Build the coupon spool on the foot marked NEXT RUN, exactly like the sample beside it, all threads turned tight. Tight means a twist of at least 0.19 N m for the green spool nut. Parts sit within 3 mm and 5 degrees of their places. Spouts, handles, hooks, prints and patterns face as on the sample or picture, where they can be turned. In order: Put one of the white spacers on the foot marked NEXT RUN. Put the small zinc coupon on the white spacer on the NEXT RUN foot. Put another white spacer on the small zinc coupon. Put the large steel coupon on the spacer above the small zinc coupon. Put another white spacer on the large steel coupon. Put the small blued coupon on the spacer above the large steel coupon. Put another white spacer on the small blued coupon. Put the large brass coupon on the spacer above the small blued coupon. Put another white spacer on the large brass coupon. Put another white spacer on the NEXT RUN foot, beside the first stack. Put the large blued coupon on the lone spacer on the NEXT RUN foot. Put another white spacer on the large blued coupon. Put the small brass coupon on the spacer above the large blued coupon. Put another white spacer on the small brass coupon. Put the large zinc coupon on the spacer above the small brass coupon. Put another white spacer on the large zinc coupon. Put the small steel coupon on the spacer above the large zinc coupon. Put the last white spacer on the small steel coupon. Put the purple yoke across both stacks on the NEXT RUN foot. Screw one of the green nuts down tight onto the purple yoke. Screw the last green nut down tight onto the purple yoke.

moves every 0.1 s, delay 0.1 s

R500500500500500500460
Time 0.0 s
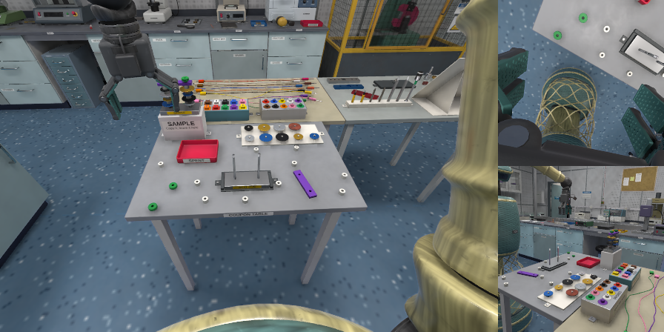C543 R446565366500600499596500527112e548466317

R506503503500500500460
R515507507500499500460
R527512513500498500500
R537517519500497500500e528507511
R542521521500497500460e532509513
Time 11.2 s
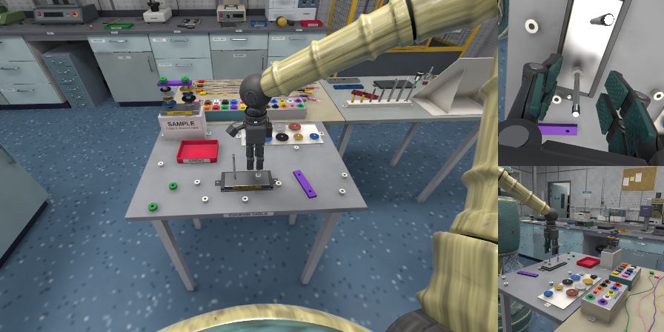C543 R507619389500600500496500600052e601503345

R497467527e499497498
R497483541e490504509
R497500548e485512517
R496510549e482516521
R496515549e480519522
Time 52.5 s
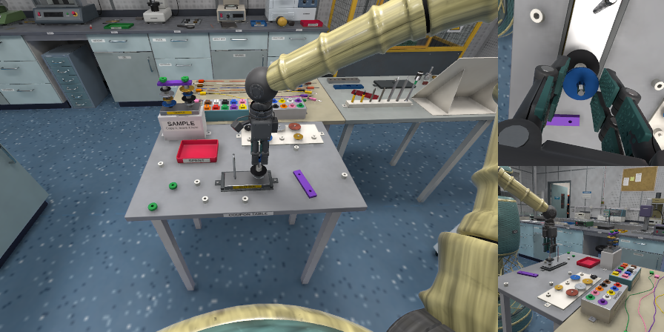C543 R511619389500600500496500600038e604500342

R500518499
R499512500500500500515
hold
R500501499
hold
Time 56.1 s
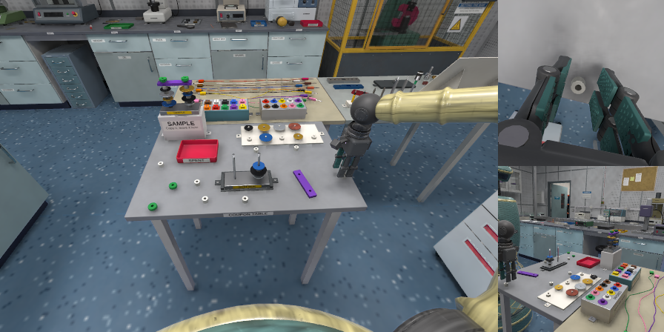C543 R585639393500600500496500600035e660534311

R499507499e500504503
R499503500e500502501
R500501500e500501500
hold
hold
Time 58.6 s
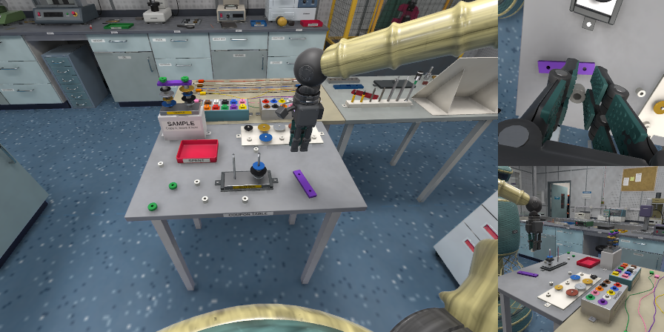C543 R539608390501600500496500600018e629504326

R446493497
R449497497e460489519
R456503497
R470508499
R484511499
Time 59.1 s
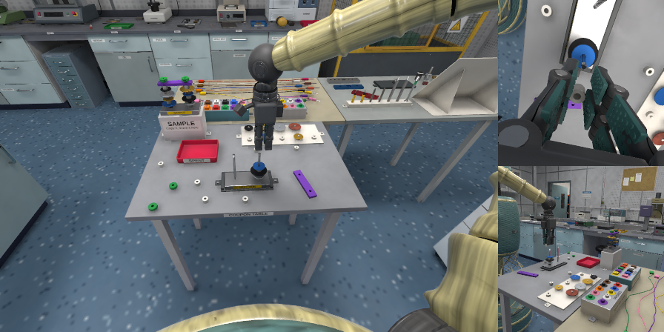C543 R512606389501600500496500600018e606496337

R494507500
R499503500500500501500
hold
hold
hold
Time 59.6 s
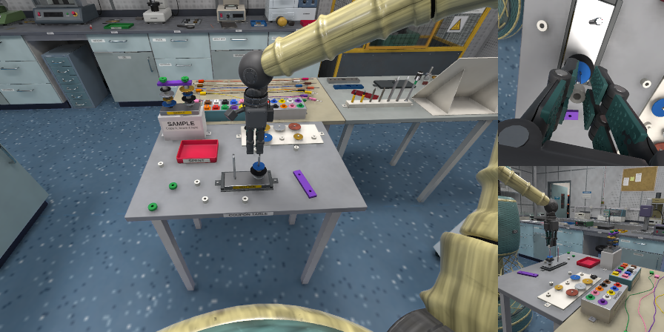C543 R508609389500600500496500600018e602496339

R500501500
R500502500
R500504500
R500504500
R500505500
R499504500
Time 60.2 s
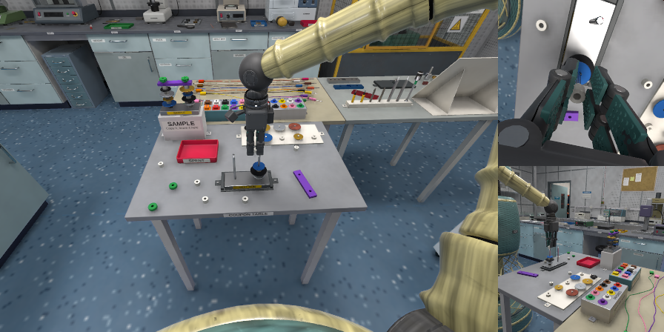C543 R508610389500600500496500600018e602496340

R499503500
hold
hold
hold
R500507500
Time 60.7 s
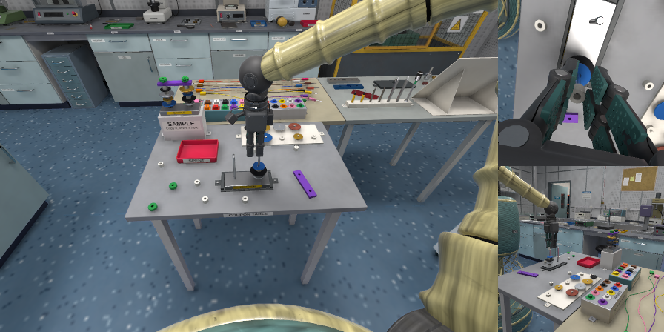C543 R508612389500600500496500600018e601497340

R500515500
R500522500e497508509
R500523500e496510510
R500519499
R500512499500500500517
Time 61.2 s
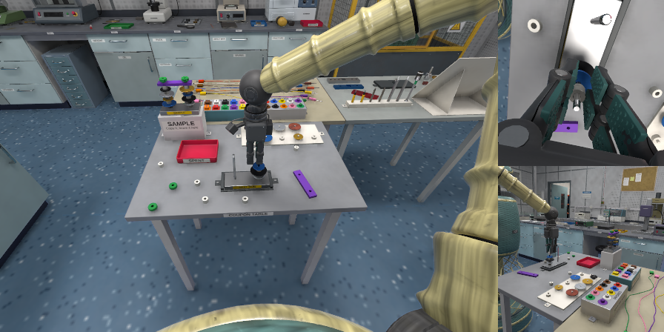C543 R508621389500600500496500600018e600499344

R499505499
hold
hold
R500498500
R500489500
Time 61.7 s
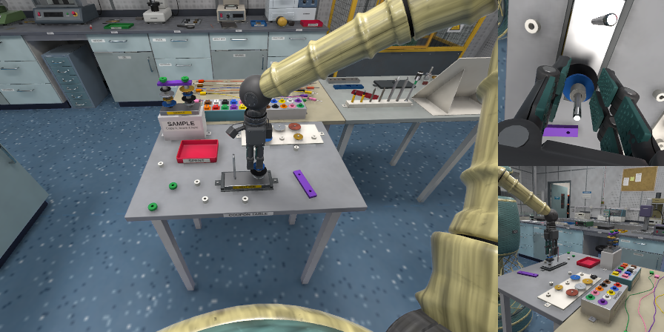C543 R508623389500600500496500600035e599500345

R500477501500500500532
R500463504e510491487
R502456510e511491487
R504461524e507496493
R505475537e500503503
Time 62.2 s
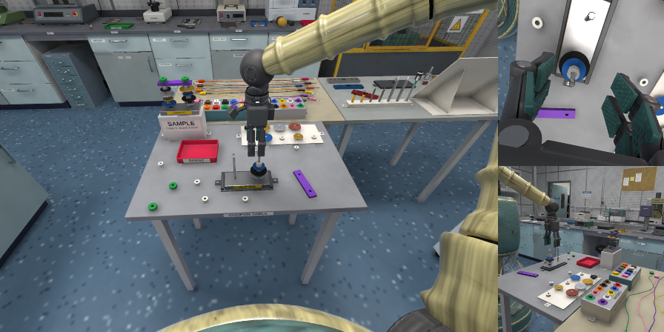C543 R508607392500600500496500600067e602497340

R506493547e495511512
R507506550e491515517
R508513549e489518520
R507515549e488519520
R507517549e487520521
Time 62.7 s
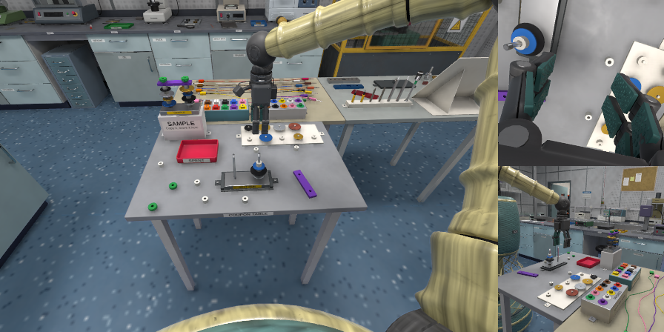C543 R512606417500600499496501600067e600503346

R507517549e486521521
R508517550e485522520
R508518549e483523520
R507518548e482524520
R507518549e481526520
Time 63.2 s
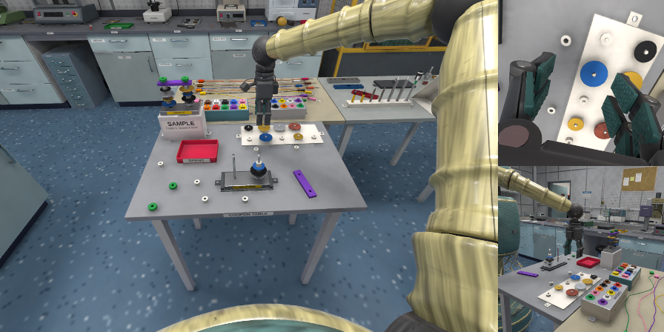C543 R517614443500600499496501600067e592515357

R507521547e480529520
R506525544e479531520
R505531537
R504533527
R502528515
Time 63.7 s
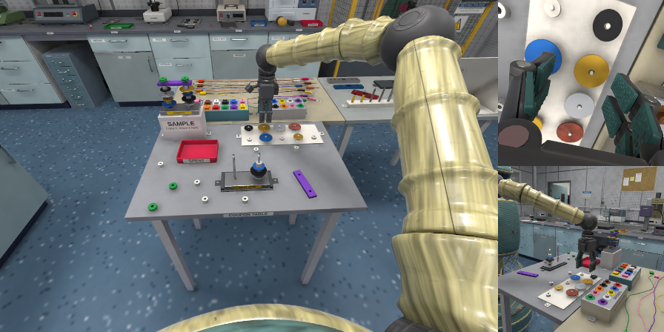C543 R521627466500600499496501600067e581530368

R501519507
R499509502
R499503500
hold
hold
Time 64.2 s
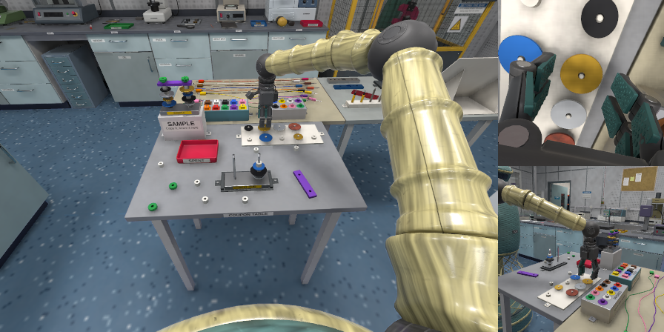C543 R521634469500600500496500600067e578536371

R500508500
R499515500
R499517500
R499513500
R500507500
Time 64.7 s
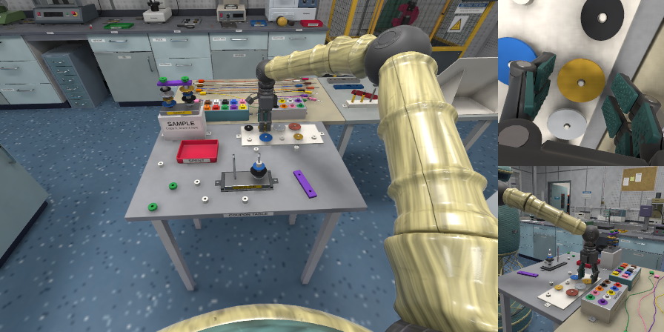C543 R521640469500600500496500600067e577539372

R500504499
hold
hold
R499499500500500500480
R499499500
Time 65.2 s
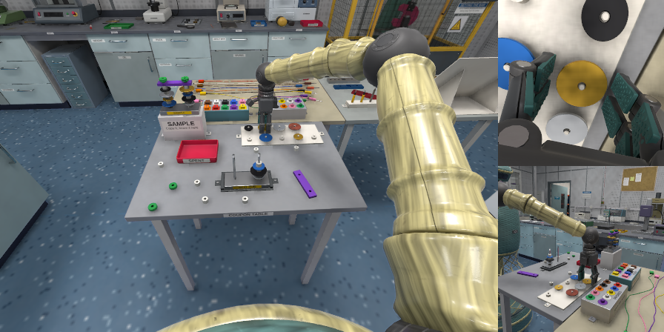C543 R521642469500600500496500600067e577540372

hold
hold
R500498500
R500488499e505496497
R500475498500500500490e506489495
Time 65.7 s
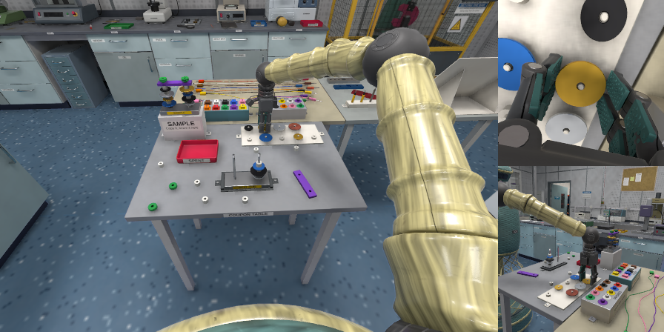C543 R521642469500600500496500600054e577540372

R499461492e508479491
R497453485e511471487
R496456473e517467483
R496463462500500500500e521466480
R495474454e523468478
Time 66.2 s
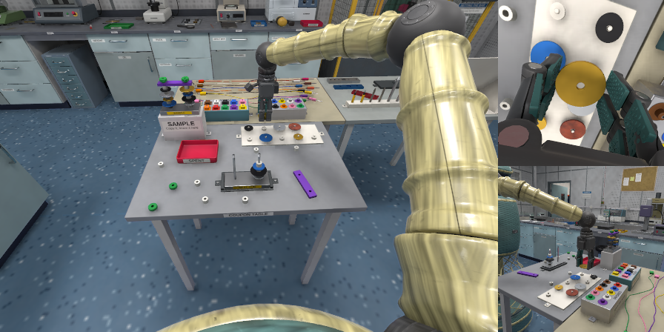C543 R520621461500600501496499600054e583528367

R494481450e523472479
R494487448
R494490447
R494491447
R493491447e517482481
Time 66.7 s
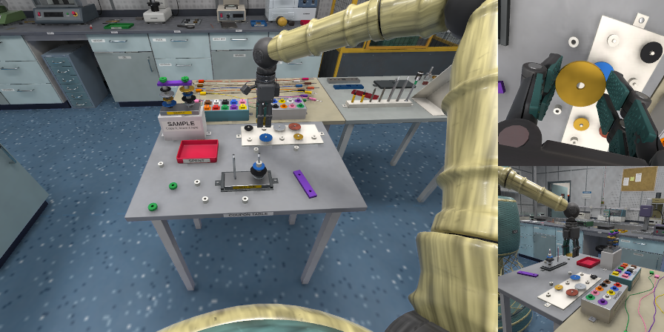C543 R517613434500600501496499600054e595512355

R493491447e517484481
R494491447e515483481
R494492446e513483480
R494493447e511484482
R494498450e509487484
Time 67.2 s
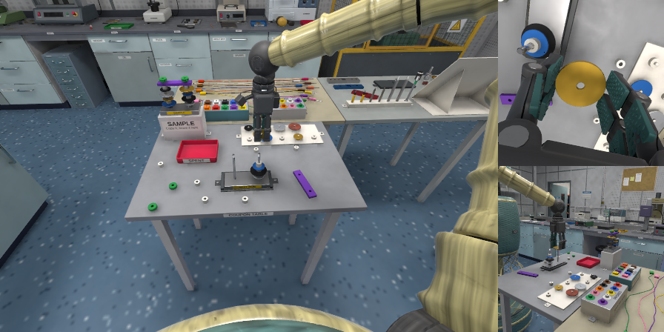C543 R513608405500600501496499600054e603502344

R495503457e506490488
R497509470e503496495
R498510485
R499508494
hold
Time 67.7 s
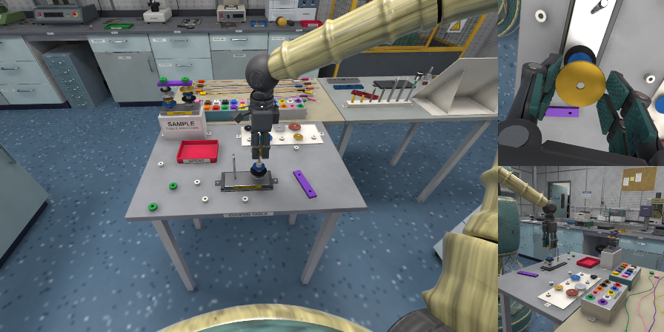C543 R511611389500600500496500600054e605497339

hold
hold
R499500500
R499501500
R500503500
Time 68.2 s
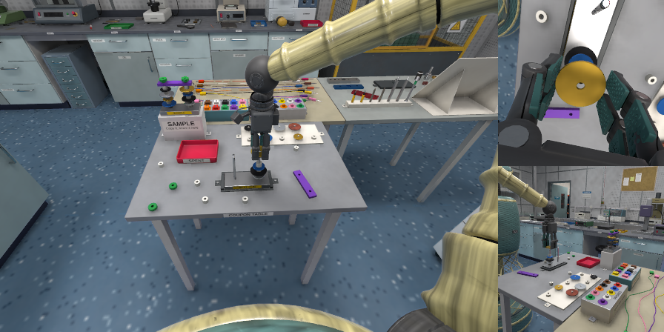C543 R511612389500600500496500600054e605498339

R500504500
R500504500
R500504500
R500504500
R500503499
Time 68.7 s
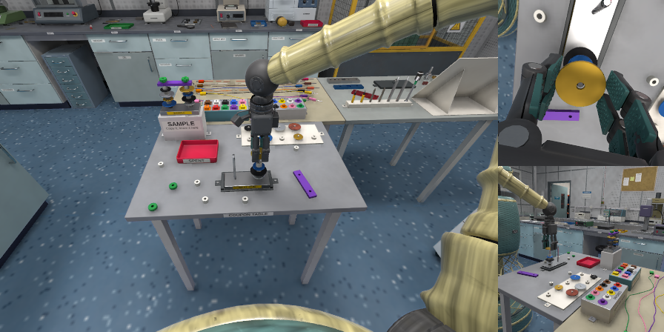C543 R511614389500600500496500600054e605498340

hold
hold
R499499500
hold
hold
R500509500
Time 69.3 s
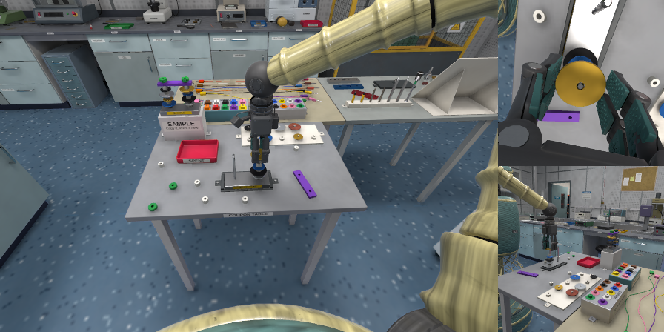C543 R511615389500600500496500600054e604498340

R500517500
R500518500
R500514499500500500514e498507506
R500507499
hold
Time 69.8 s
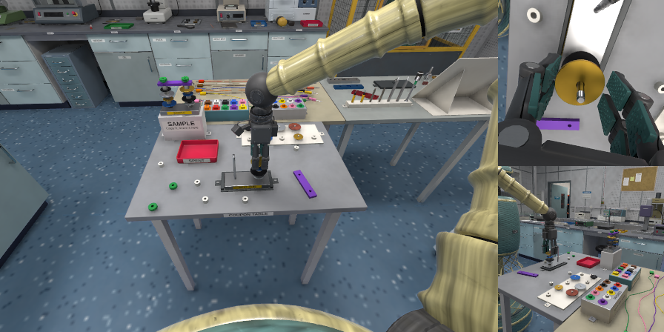C543 R511622389500600500496500600065e603500343

R499500500
R499499500
R500493500
R501485501500498500500
R505476505500492500500
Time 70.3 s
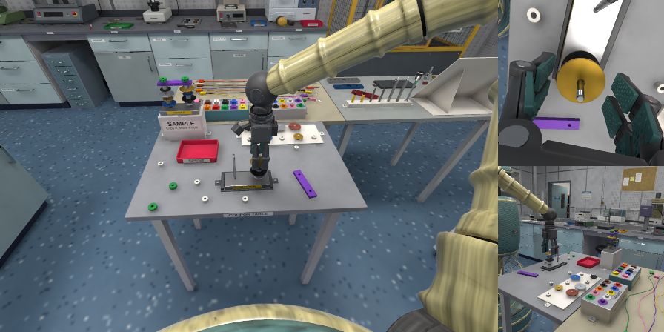C543 R511620389500600500496500600068e603500343

R511472512500486500500
R520481521500483500500e524512496
R526494527500482499467e524519501
R528504530500482499500
R528509529500482500500
